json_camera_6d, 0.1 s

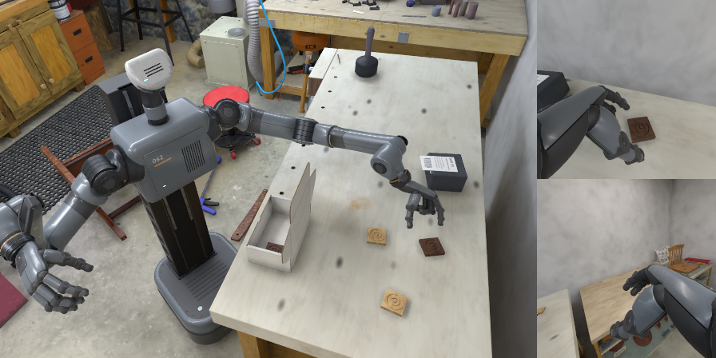R -394 215 799, 79 41 45, 24 47 -85, 66, tips 17 5 124, 27 88 125, 6 88 125, -16 89 121. L 469 129 1136, 8 99 9, -99 9 -14, 50, tips 17 -1 124, 28 -92 125, 6 -44 75, -13 -40 67. Base. Camera 984, -6 -72 -70
{"right": {"position": [-0.394, 0.215, 0.799], "rotation": [0.564, -0.779, -0.274, 0.240, 0.472, -0.848], "gripper": 0.066, "thumb": [0.017, 0.005, 0.124], "index": [0.027, 0.088, 0.125], "middle": [0.006, 0.088, 0.125], "ring": [-0.016, 0.089, 0.121]}, "left": {"position": [0.469, 0.129, 1.136], "rotation": [0.144, 0.074, -0.987, -0.986, 0.093, -0.137], "gripper": 0.050, "thumb": [0.017, -0.001, 0.124], "index": [0.028, -0.092, 0.125], "middle": [0.006, -0.044, 0.075], "ring": [-0.013, -0.040, 0.067]}, "base": [0.000, 0.000, 0.000]}

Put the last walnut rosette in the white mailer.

{"right": {"position": [-0.394, 0.215, 0.799], "rotation": [0.563, -0.779, -0.274, 0.241, 0.472, -0.848], "gripper": 0.066, "thumb": [0.017, 0.005, 0.124], "index": [0.027, 0.088, 0.125], "middle": [0.006, 0.088, 0.125], "ring": [-0.017, 0.089, 0.121]}, "left": {"position": [0.488, 0.156, 1.136], "rotation": [0.160, 0.086, -0.983, -0.982, 0.120, -0.149], "gripper": 0.051, "thumb": [0.016, -0.001, 0.124], "index": [0.027, -0.092, 0.125], "middle": [0.006, -0.044, 0.074], "ring": [-0.013, -0.040, 0.067]}, "base": [0.000, 0.000, 0.000]}
